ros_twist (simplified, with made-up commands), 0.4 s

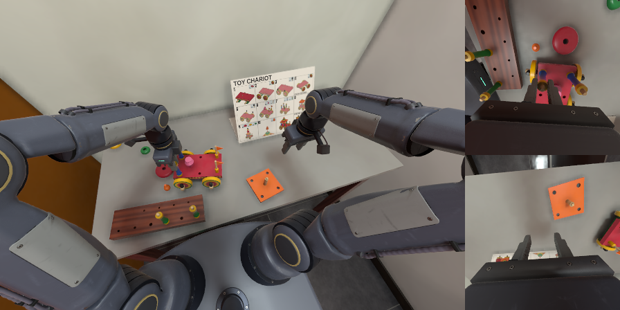R 333 -333 173, 14 1 -99, -1 100 1, 47. L 413 81 138, -2 0 -100, 97 -24 -2, 20. Base. Camera 39 -22 670, 54 -17 -82, -29 -96 0

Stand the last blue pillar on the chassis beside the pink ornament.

right_twist: {linear: {x: 0.000, y: 0.000, z: 0.000}, angular: {x: 0.00, y: 0.00, z: 0.00}}
right_gripper: {position: 0.047}
left_twist: {linear: {x: 0.002, y: -0.002, z: 0.011}, angular: {x: 0.00, y: 0.00, z: 0.00}}
left_gripper: {position: 0.034}
cmd_vel: {linear: {x: 0.000, y: 0.000}, angular: {z: 0.000}}
